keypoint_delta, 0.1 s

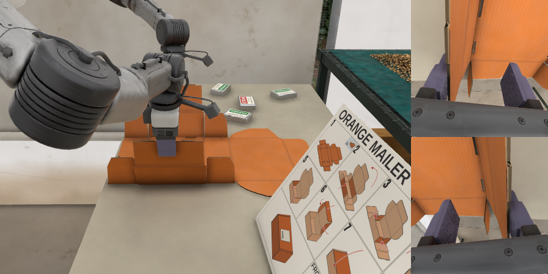R -82 406 776, 0 98 20, 2 20 -98, 62. L -89 405 1063, 1 98 -20, 2 -20 -98, 65. Base. Camera 539, 0 46 89, 100 -1 0

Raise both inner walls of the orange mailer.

R501488463500507484500497491 L499489537501506512501497514
